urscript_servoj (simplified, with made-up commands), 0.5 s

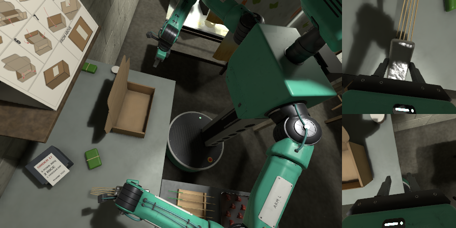R joints 76 70 -94 130 64 -77 79, 453 -322 133, 18 -5 -98, -28 -96 0, 46. L joints 66 51 -79 85 76 -81 18, 637 368 79, 1 0 -100, -26 -97 0, 60. Torso joints 692. Base. Camera 635 343 876, -26 -38 -88, -96 15 23
right: servoj([1.3208, 1.2265, -1.6489, 2.2605, 1.1154, -1.3421, 1.3855])
right: rq_move(148)
left: servoj([1.1581, 0.8952, -1.3701, 1.4779, 1.3201, -1.4179, 0.3118])
left: rq_move(116)
set_torso([0.692])
set_base([0.000, 0.000, 0.0000])

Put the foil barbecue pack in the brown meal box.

right: servoj([1.3188, 1.2261, -1.6500, 2.2595, 1.1132, -1.3406, 1.3855])
left: servoj([1.1974, 0.8747, -1.3735, 1.5164, 1.3336, -1.4604, -0.0079])
left: rq_move(125)
set_base([0.000, 0.000, 0.0003])
